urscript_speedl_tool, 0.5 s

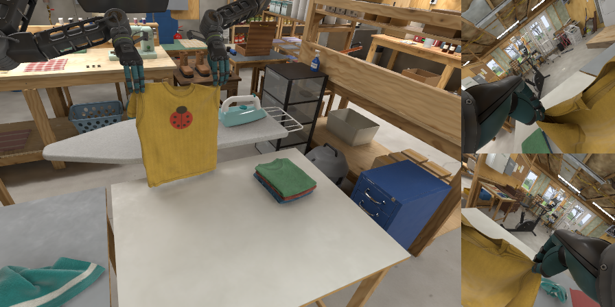R -274 324 808, 12 97 -23, 44 -26 -86, 0, tips 15 41 125, 21 51 126, 5 47 126, -12 47 122. L -31 322 901, 8 97 -24, -28 26 92, 0, tips 15 -39 125, 22 -50 126, 3 -47 126, -13 -47 122. Base. Camera 740, 3 57 82, 100 -5 0

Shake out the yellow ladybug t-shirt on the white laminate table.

speedl(in_tool([-0.004, 0.024, 0.040, 0.00, 0.00, 0.00]), a=5) # right
rq_move(255) # right
set_thumb([0.000, 0.000, 0.000]) # right
set_index([0.000, 0.000, 0.000]) # right
set_middle([0.000, 0.000, 0.000]) # right
set_ring([0.000, 0.000, 0.000]) # right
speedl(in_tool([-0.001, -0.025, 0.040, 0.01, 0.01, 0.00]), a=5) # left
rq_move(255) # left
set_thumb([0.000, 0.000, 0.000]) # left
set_index([0.000, 0.000, 0.000]) # left
set_middle([0.000, 0.000, 0.000]) # left
set_ring([0.000, 0.000, 0.000]) # left
set_base([0.000, 0.000, 0.000])
